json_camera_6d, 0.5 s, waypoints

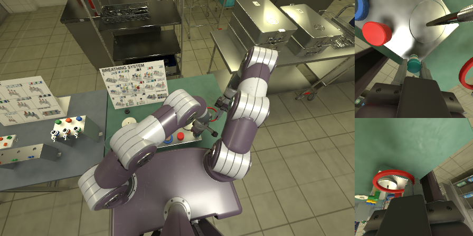R 248 -5 846, -25 74 62, 83 50 -26, 6. L 126 96 839, 1 46 89, 76 -58 30, 34. Base. Camera 891, 0 -47 -88
{"right": {"position": [0.248, -0.005, 0.846], "rotation": [0.503, -0.451, 0.737, 0.827, 0.498, -0.260], "gripper": 0.006}, "left": {"position": [0.126, 0.096, 0.839], "rotation": [-0.651, -0.670, 0.356, 0.759, -0.580, 0.297], "gripper": 0.034}, "base": [0.000, 0.000, 0.000]}

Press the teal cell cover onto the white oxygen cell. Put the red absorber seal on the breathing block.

{"right": {"position": [0.248, -0.005, 0.847], "rotation": [0.503, -0.451, 0.738, 0.827, 0.498, -0.260], "gripper": 0.000}, "left": {"position": [0.125, 0.106, 0.857], "rotation": [-0.641, -0.676, 0.362, 0.767, -0.569, 0.296], "gripper": 0.025}, "base": [0.000, 0.000, 0.000]}
